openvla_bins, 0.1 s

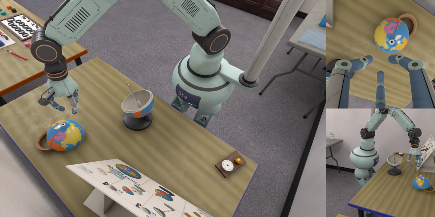R -352 -6 693, -12 67 73, -73 -56 40, 38, tips 0 -27 146, 23 14 147, -24 14 147. Base. Camera 741, 6 -62 -78

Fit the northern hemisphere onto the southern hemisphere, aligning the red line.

118 138 130 129 125 134 67 128 128 128 128 128 128 128 128 128 128 128 128
